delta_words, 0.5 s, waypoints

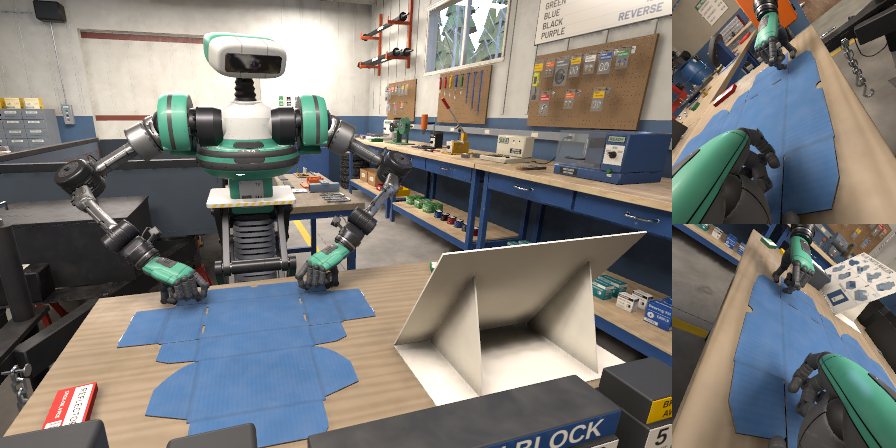R -365 449 812, 15 99 -1, 98 -15 -8, 31, tips 15 14 108, 16 77 107, 6 44 74, -10 40 66, -22 39 59. L -50 449 884, -13 99 -8, 85 16 51, 31, tips 15 -14 108, 16 -77 107, 6 -44 74, -10 -40 66, -21 -39 60. Base. Camera 1252, 0 29 96, 100 0 0

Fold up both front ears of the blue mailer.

R right 12 up 32 away 3 tipright 1 close 4t502503499i500500500m500499500l500500500 L left 13 up 32 near 2 tipaway 0 close 3t503496498i500500500m500500499r500500500l500500501 B500500500
